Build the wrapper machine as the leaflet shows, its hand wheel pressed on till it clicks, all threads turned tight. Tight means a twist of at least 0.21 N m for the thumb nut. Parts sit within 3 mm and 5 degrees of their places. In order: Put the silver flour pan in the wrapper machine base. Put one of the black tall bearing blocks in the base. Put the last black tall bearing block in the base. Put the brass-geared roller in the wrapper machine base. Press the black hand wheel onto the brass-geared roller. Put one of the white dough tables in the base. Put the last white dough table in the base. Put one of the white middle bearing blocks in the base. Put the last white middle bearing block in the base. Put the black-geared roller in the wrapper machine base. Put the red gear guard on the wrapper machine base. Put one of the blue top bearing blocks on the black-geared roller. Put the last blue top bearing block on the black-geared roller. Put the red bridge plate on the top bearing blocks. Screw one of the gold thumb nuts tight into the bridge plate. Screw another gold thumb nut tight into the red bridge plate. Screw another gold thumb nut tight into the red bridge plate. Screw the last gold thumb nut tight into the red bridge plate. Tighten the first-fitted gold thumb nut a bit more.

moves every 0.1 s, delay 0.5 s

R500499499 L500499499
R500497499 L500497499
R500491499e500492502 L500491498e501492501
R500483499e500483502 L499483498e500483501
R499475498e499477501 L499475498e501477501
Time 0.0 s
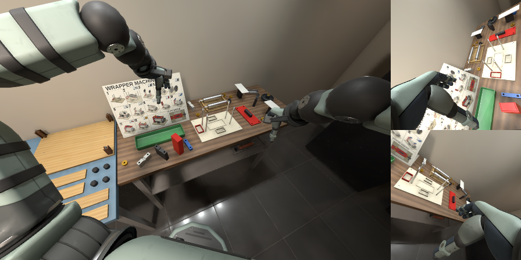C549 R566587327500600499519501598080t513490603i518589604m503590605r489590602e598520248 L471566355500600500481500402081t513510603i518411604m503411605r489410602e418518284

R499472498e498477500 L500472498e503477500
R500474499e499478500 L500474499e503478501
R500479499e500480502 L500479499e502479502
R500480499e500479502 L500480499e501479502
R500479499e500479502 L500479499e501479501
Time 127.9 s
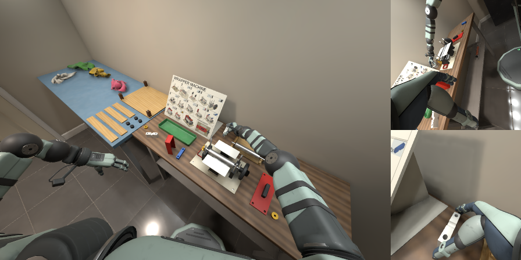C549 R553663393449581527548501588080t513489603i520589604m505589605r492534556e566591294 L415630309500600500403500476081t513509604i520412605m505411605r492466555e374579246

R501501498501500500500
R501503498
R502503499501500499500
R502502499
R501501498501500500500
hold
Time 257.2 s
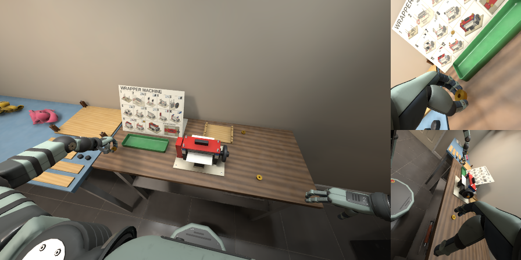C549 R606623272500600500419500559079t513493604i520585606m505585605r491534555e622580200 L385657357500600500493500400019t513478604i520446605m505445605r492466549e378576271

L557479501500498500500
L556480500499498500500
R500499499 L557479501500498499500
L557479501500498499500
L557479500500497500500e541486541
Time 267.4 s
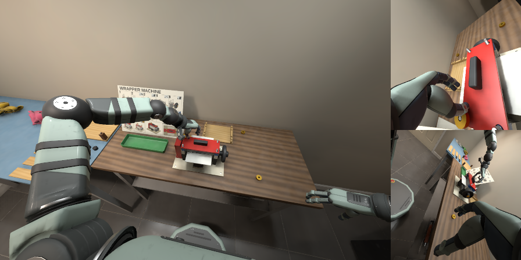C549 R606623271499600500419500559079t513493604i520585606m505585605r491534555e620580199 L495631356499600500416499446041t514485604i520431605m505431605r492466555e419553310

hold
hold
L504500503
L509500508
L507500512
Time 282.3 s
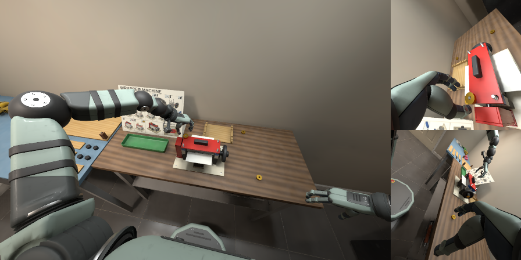C549 R606623272500600500419500559079t513493604i520585606m505585605r491534555e621580199 L488620357500600499410500456044t513489605i520432605m505432605r492466555e415546305

hold
hold
hold
hold
L499499499
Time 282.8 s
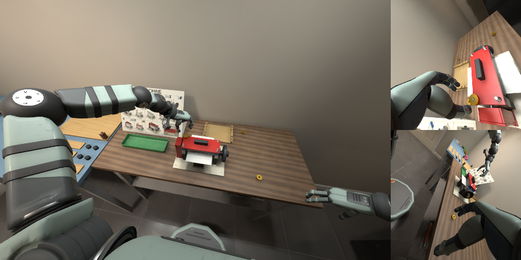C549 R606623272500600500419500559079t513493604i520585606m505585605r491534555e621580199 L488617357500600499410500456044t513489605i520432605m505432605r492466555e415544305

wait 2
B500498500
B501493500
B503484500
B504475500
B505468500
L505499498 B506461499
B507454499
B508449499
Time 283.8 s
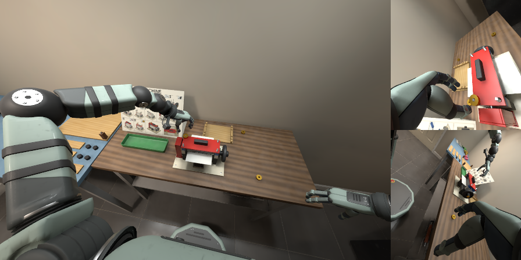C549 R606623272500600500419500559079t513493604i520585606m505585605r491534555e622580199 L488616357501600499410500456044t513489605i520432605m505432605r492466555e416544304

B508445500
B509441499
B509438499
B510437499
B510436500
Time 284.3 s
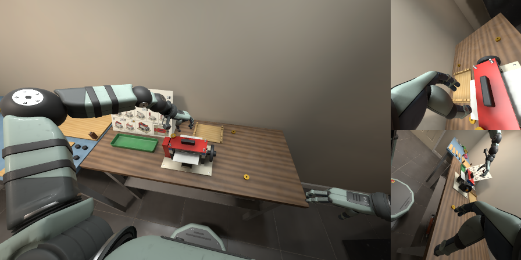C549 R606623272500600500419500559079t513493604i520585606m505585605r491534555e622580199 L488616357500600499410500456044t513489605i520432605m505432605r492466555e415544304

B510437500
B509439499
B508443499
B508447499
B507452500
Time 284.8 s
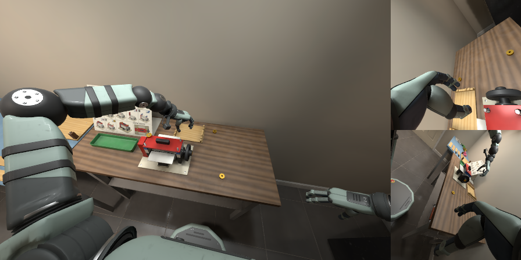C549 R606623272500600500419500559079t513493604i520585606m505585605r491534555e621580199 L488616357500600499410500456044t513489605i520432605m505432605r492466555e415544304

B507457500
B506465500
B504472499
B503480499
B502488500
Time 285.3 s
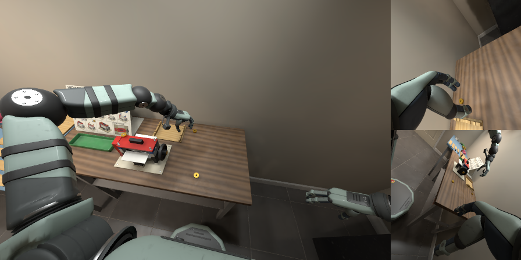C549 R606623272499600500419500559079t513493604i520585606m505585605r491534555e623580199 L487616357500600499410500456044t513489605i520432605m505432605r492466555e416544304

hold
hold
hold
hold
hold
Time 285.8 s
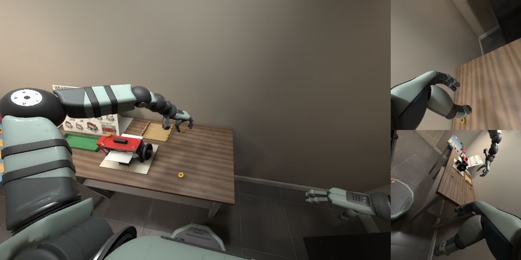C549 R605623272500600500419500558079t513493604i520585606m505585605r491534555e620580199 L487616357500600499410500456044t513489605i520432605m505432605r492466555e413544304

L500502497500501500500i500501500m500501500
L498506493500503500500t500497500m500502500
L495516483500507500500t500488499i500506500m500506499r500500499
L492526474500511500500t500498500i500501500m500501500r500500501
L490536465500514500500t500502500m500499500
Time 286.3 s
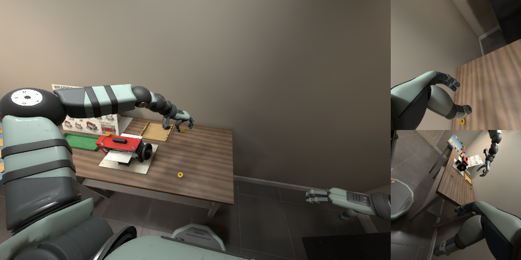C549 R606623272500600500419500559079t513493604i520585606m505585605r491534555e622580199 L488616357500600499410500456044t513489605i520432605m505432605r492466555e415544304

L490542460500517500500r500500501
L490544458501518500500
L491544458501518500500
L491543459500518499500e492522502
L491539462500517499500e495522503
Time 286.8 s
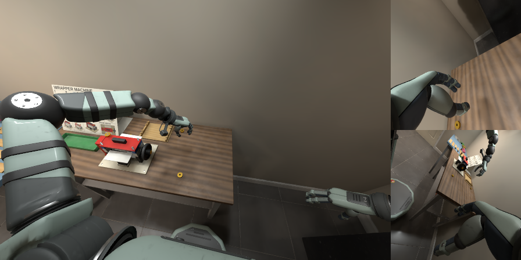C549 R606623272500600500419500559079t513493604i520585606m505585605r491534555e621580199 L486623351500600499406500465034t513483604i520436606m505436605r492466555e412546304

L493529471500512500500e499515503
L495518481500508500500e502509503
L497509490e502505502
L499503497500501500500e500502501
L499500499
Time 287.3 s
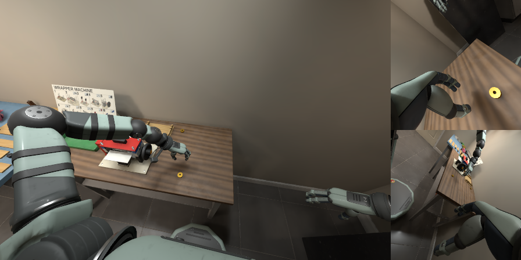C549 R606623272500600500419500559079t513493604i520585606m505585605r491534555e621580199 L481646329500600500400500496041t513488605i520434606m505434605r492466556e406556304

hold
hold
hold
L500502499
L500505498
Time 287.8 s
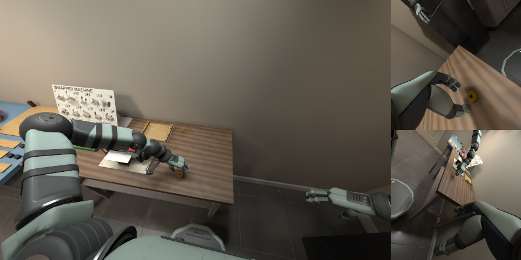C549 R606623272500600500419500559079t513493604i520585606m505585605r491534555e621580199 L479656321500600500400500510041t513488605i520434606m505434605r492466556e406561305

L500511497500499500500
L500517496
L500519496500499500500
L499518498
L499512499
L499506499
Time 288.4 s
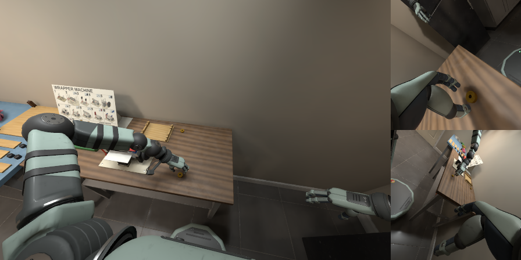C549 R606623272500600500419500559079t513493604i520585606m505585605r491534555e621580199 L480657320500600500400500509041t513488605i520434606m505434605r492466556e406562306

L499502499500500500500
hold
hold
Lt500497500i500502500m500502500
Lt500494500i500505500m500505500
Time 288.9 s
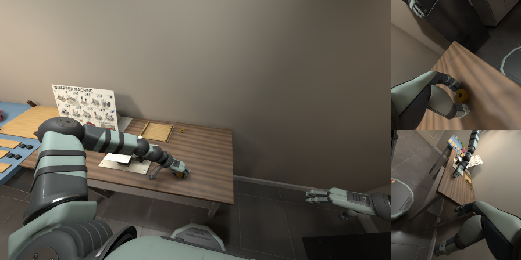C549 R606623272500600500419500559079t513493604i520585606m505585605r491534555e621580199 L480666319500600500400500508041t513488605i520434606m505434605r492466556e409567308

Li500505500
Lt500495500i500505500m500505500
Lt500496500i500506500m500505500
Lt500496500i500506500m500505500
Lt500496500i500506500m500505500
Lt500495500i500506500m500505500
Lt500499500i500502500m500501500
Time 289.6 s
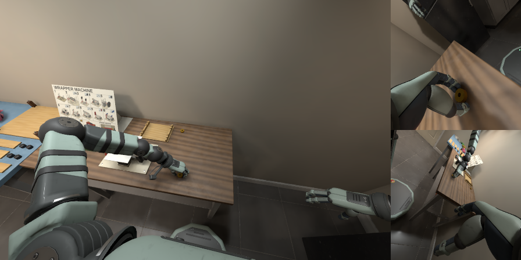C549 R606623272500600500419500559079t513493604i520585606m505585605r491534555e621580199 L480666319500600500400500508034t513484605i520437606m505437605r492466556e409567308

Lt500491498i499504499m500503499r500500499
Lt501483495i499507497m500506497r500500497
Lt502478493i499510496m500509496
Lt502480493
L500498499t502480493i498511497m499510496r500500498
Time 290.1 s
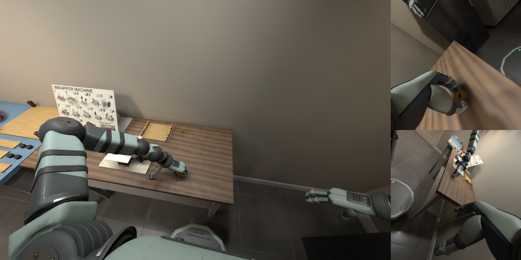C549 R606623272500600500419500559079t513493604i520585606m505585605r491534555e621580199 L480666319500600500400500508022t513480605i520445606m505444605r492466556e409567308

L499496499r500500498
L495491501500498500500r500500498
L488484503500496500500
L476476507500492500500r500500498
L465470511500489500500
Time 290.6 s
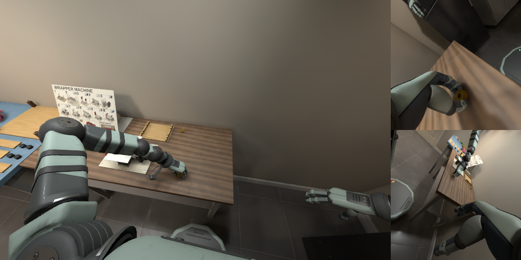C549 R606623272500600500419500559079t513493604i520585606m505585605r491534555e621580199 L480666319500600500400500508019t513477604i521446605m506445605r492466553e409567308

L458466514500486500500e463489463
L455466516500485500500r500499498
L454465517500484500500
L454465517500484500500
L454465516500485501500
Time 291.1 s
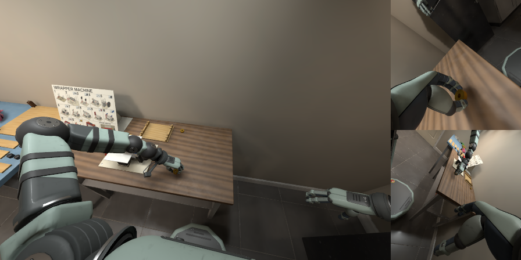C549 R606623272500600500419500559079t513493604i520585606m505585605r491534555e621580199 L473658322500600500400500500019t513477604i520446606m505445605r492466550e403563303

L454465517500485501500r500499499
L454466517500484501500
L455467516500484500500
L460474514500486500500
L468484511500490501500
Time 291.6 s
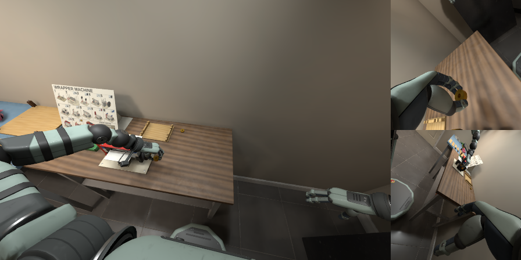C549 R606623272500600500419500559079t513493604i520585606m505585605r491534555e621580200 L449639332500600500404500472019t513477604i520446606m505445605r492465548e385560282

L479495507500493501500
L491503503
L497504501500499501500
L499502500
hold
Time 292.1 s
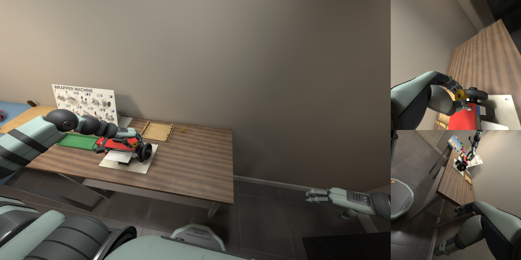C549 R606623272500600500419500559079t513493604i520585606m505585605r491534555e622580200 L427624340501600500415501447019t513477604i520446606m505445605r492464547e378567269

hold
hold
hold
hold
hold
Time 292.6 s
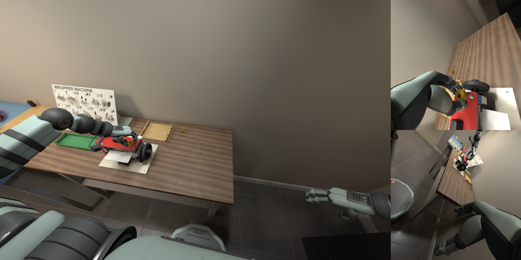C549 R606623272500600500419500559079t513493604i520585606m505585605r491534555e621580200 L423625342500600500418500443019t513477604i520446606m505445605r492464547e377568269

L500500497
L501501496500500499500
L501502495501500498500
L501503494
L501502495500500499500
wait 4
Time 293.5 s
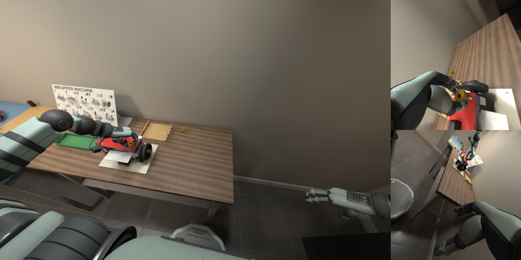C549 R606623272500600500419500559079t513493604i520585606m505585605r491534555e621580200 L424625341501600501417501444019t513477604i520446606m505445605r492464547e377570267

L500500498
L500501498
L500503499
L500505499
L499505499
L499504498
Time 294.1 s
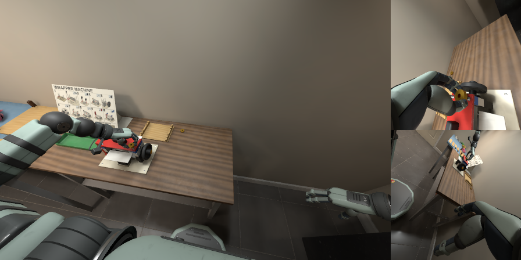C549 R606623272500600500419500559079t513493604i520585606m505585605r491534555e621580200 L424626340502600500418502443019t513477604i520446606m505445605r492464547e377572267

L500502499
hold
hold
hold
hold
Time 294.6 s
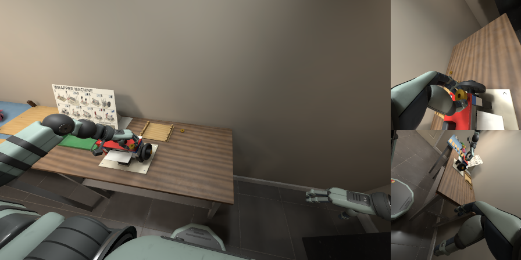C549 R606623272500600500419500559079t513493604i520585606m505585605r491534555e622580200 L424628340502600500418501444019t513477604i520446606m505445605r492464547e377572267

L500501498501502500500
L500502498501505500500t501481494i498512496
L499504499500512500500
L499504499500521500500
L499503499500532500500
L499502499500541500500e525462541
L499502499500546500500
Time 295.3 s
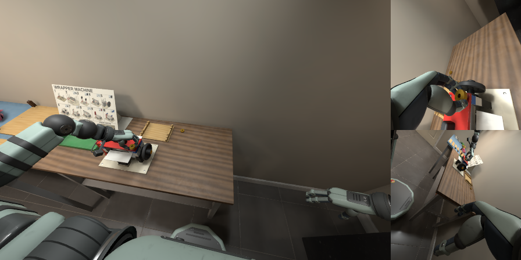C549 R606623272500600500419500559079t513493604i520585606m505585605r491534555e622580200 L424629340502600501417502444019t513477604i520446606m505445605r492464547e377572267

L499502499500546500500
L499501499500536500500
L499501499500525500500
L498501498500513500500
Le508494505
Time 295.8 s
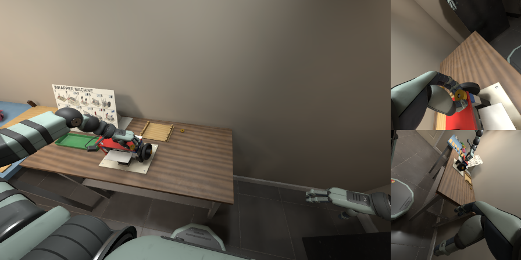C549 R606623272500600500419500559079t513493604i520585606m505585605r491534555e621580200 L424630340502600500401502487019t513477604i520446605m505445605r492464547e383558279

hold
hold
L499501499500500500500
hold
hold
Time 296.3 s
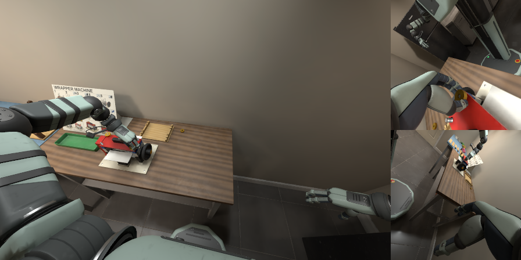C549 R606623272500600500419500559079t513493604i520585606m505585605r491534555e621580199 L424630340502600499410502543019t513477604i520446605m505445605r492464547e399547294

L509502501501500501500t500490498i499506499m500505499
L519503503502500502500t500501500i500501500m500501500
L525502500i500498500m500498500
L526502494m500496501
L521501484t501491499i500497500m500496500
L511499478t504493499i500497500
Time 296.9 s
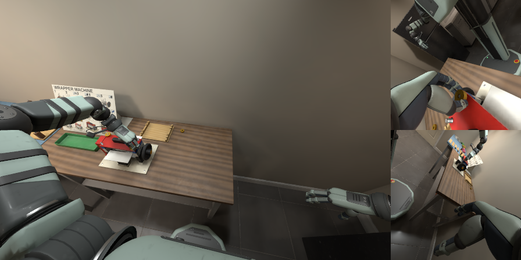C549 R606623272500600500419500559079t513493604i520585606m505585605r491534555e621580199 L424630340502600499410502543019t513477604i520446605m505445605r492464547e400546295

L497498478t504500499i500494500m500495500
L486499485t501506500i500491500m500492500r500501504
L483501497t500510500i500489500m500489500r500502505
L484501507r500502506
L490500514r500501505
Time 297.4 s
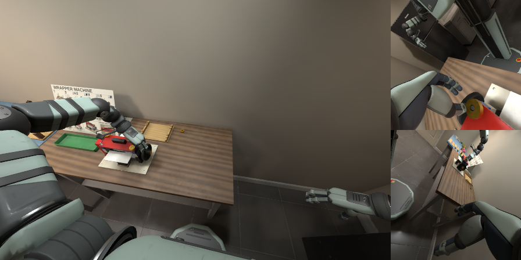C549 R606623271500600499419500559079t513493604i520585606m505585605r491534555e621580198 L434631337500600501410499544024t511481604i519445605m505444605r492464547e399546293

L496500517t496507501m501498501
L504500516t494507501
L512500513t490505500
L517499505t490500500
L519499497t492495499
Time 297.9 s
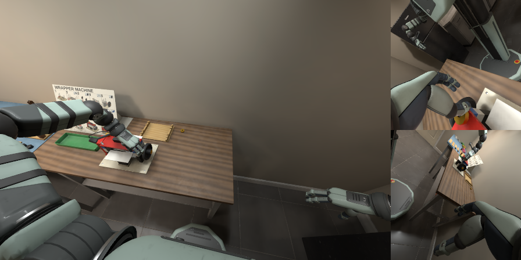C549 R606623272500600500419500559079t513493604i520585606m505585605r491534555e621580200 L428631335500600501410500543040t516485604i520433605m505432605r492466553e396545291

L515498487t495492500
L507499480t499491500e489502490
L495499481t503493500
L485500486t507494500
L481501495t509499501
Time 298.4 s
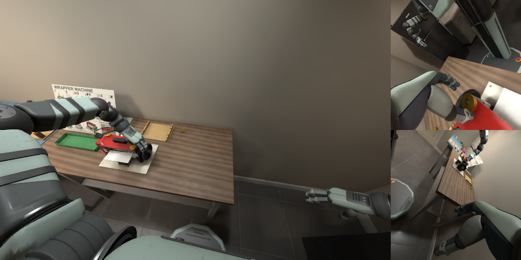C549 R606623272500600499419500559079t513493604i520585606m505585605r491534555e622580199 L432632339500600501410500543054t510499604i520432605m506431606r492466555e401546295

L481502504t509504501
L486502513t507509502
L493502518t502513502
L502501518t497514501
L510501515t493512500
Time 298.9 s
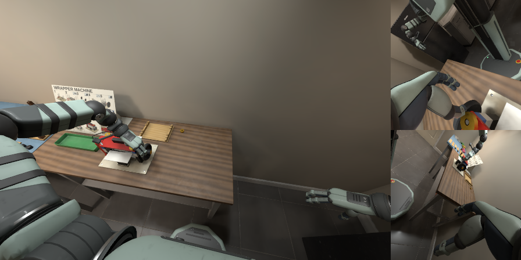C549 R606623272500600500419500559079t513493604i520585606m505585605r491534555e621580199 L431631333500600501410500544037t506481603i520432605m506431606r492466555e395546291

L517500507t489507500
L519499498t488500500
L515499487t490493500
L508499480t496489500
L497499479t502488500
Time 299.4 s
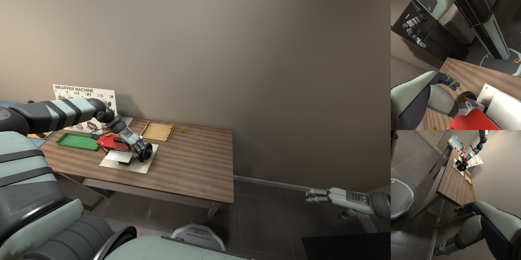C549 R606623272500600500419500559079t513493604i520585606m505585605r491534555e622580200 L428632338500600500410500543045t523489605i520432605m506431606r492466555e399546294

L487499483t508489501
L480501493t511495501
L479502504t512502501
L485503513t509508502
L493503518t504512502
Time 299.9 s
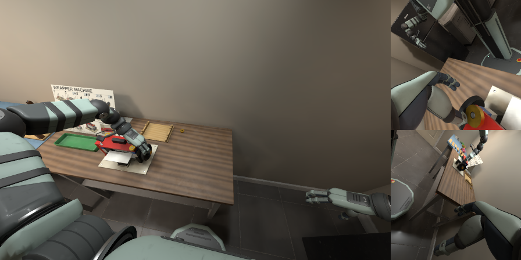C549 R606623271500600499419500559079t513493604i520585606m505585605r491534555e621580198 L434632336500600501410499544054t503498603i520432605m506431606r492466555e398546292

L502502518t499513501
L511501515t494512501
L516499508t489510501
L518499501t485507501e500503501
L516500494t479501501e494502495
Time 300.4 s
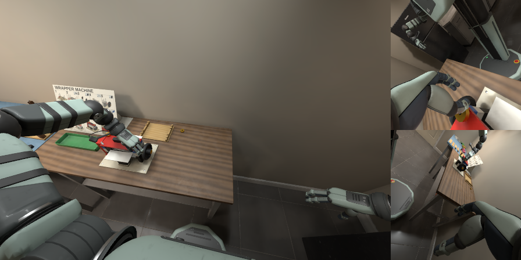C549 R606623272500600500419500559079t513493604i520585606m505585605r491534555e621580200 L428632336500600501410500543037t519481604i520432605m506431606r492466555e397546293

L511499487t478490501e491501491
L503499482t477484501
L495499483t479481500
L485499494t482483498
L479499507t489487498
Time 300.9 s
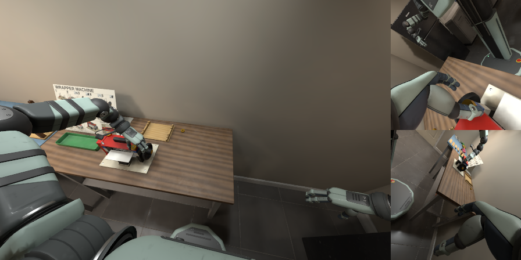C549 R607623272500600500419500559079t513493604i520585606m505585605r491534555e622580200 L433632338499600500409499542061t530505603i520432605m506431606r492466555e400547295

L481499519
L488499526t494502500
L495499522t492507500
Lt491507500
L501499502t501506501
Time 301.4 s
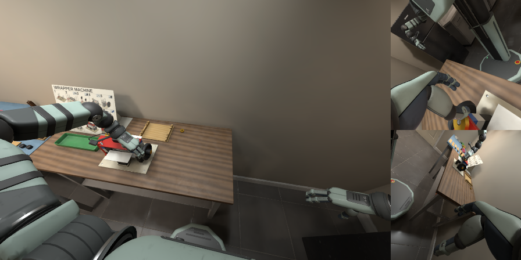C549 R606623272500600500419500559079t513493604i520585606m505585605r491534555e621580200 L428632332500600500410500543041t509485603i520432605m506431606r492466555e394547289

Lt504506501
Lt507504501
Lt506501500
L501500501t504500500
L504500503
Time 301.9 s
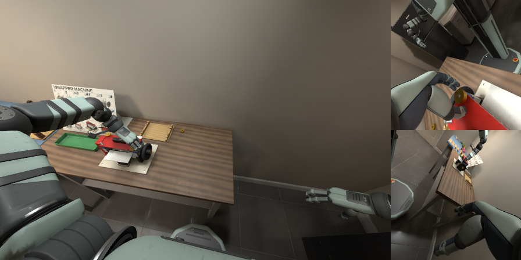C549 R606623272500600500419500559079t513493604i520585606m505585605r491534555e622580199 L425632340500600501410500543041t504485603i520432605m506431606r492466555e399547294

L507499503
L507496502
L503491500
L498489498
L493493495
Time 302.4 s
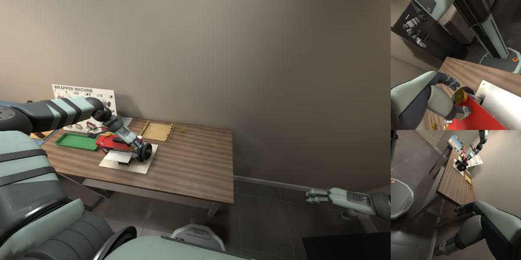C549 R606623272500600500419500559079t513493604i520585606m505585605r491534555e622580200 L425632340500600501410500543046t512490604i520432605m506431606r492466555e399547295

L492500494
L494507496
L497509498
L499507499
hold
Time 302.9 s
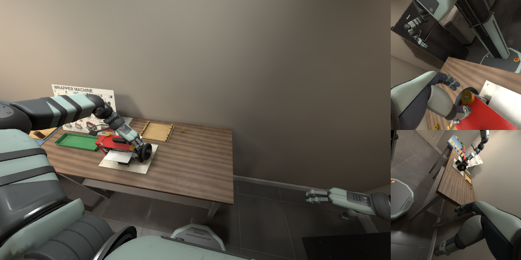C549 R606623272500600500419500559079t513493604i520585606m505585605r491534555e621580199 L426628341500600501410500543046t512490604i520432605m506431606r492466555e400545295

hold
L499500499
L499500499
hold
hold
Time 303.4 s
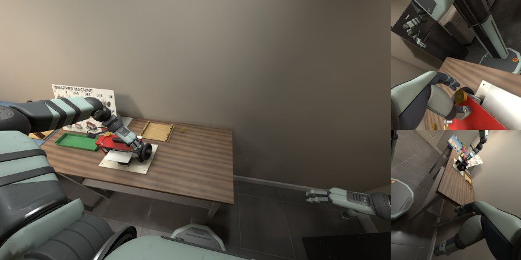C549 R606623272500600500419500559079t513493604i520585606m505585605r491534555e621580199 L424631340500600501410500543046t512490604i520432605m506431606r492466555e399546294

L506500496
L512500494
L515500499
L515500504t501499500
L518500503
L520500497t499492501
L517500485t500490501
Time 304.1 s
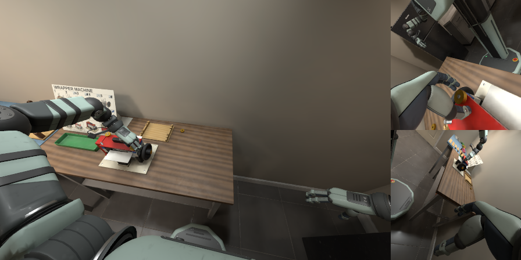C549 R606623272500600500419500559079t513493604i520585606m505585605r491534555e621580199 L425632339500600501410500543046t512490604i520432605m506431606r492466555e399546294

L510500476t502489501
L495500474t504490500
L481500481t503496500
L475500495t501502500
L475500507t500504500
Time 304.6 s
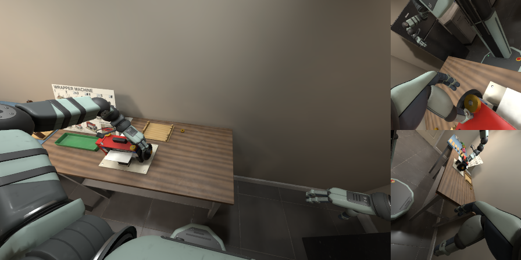C549 R606623272500600500419500559079t513493604i520585606m505585605r491534555e622580199 L434632340500600501410499543053t511497604i520432605m506431606r492466555e400546295

L482500519
L490499524
L496498517t497503500
L498499510t491509500
Lt492507500
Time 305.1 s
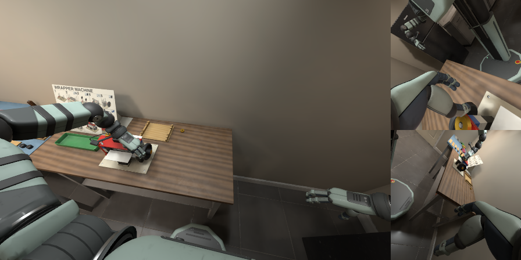C549 R606623272500600500419500559079t513493604i520585606m505585605r491534555e622580200 L430632332500600501410500543042t513486605i520432605m506431606r492466555e395546289

Lt498502500
L499499498500499500500t499500500m500501500
L499499498500491500500t499499500
L500500498500481500500t500499500
L499500498500466500500
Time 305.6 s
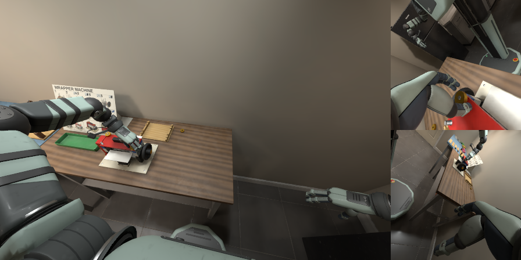C549 R606623272500600500419500559079t513493604i520585606m505585605r491534555e621580200 L424631340500600501410500543044t514488605i520432605m506431606r492466555e399546295

L499500499501453500500
L499500499501446499500
L501500499500445499500e467556452
L502500500500445499500
L500499501500445500500e490550472
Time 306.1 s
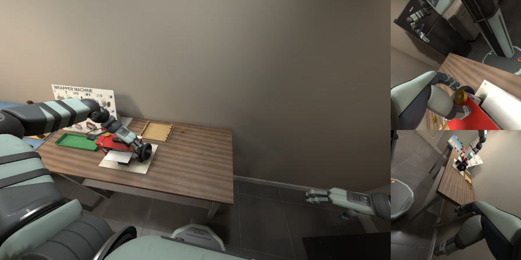C549 R606623272500600500419500559079t513493604i520585606m505585605r491534555e621580199 L424632340499600501405499530045t512490604i520432605m506432606r492466555e395548291

L499499501500446500500
L497500500500450501500
L498500500501465500500m499501500
L499500499501481500500m499501500
L499500499
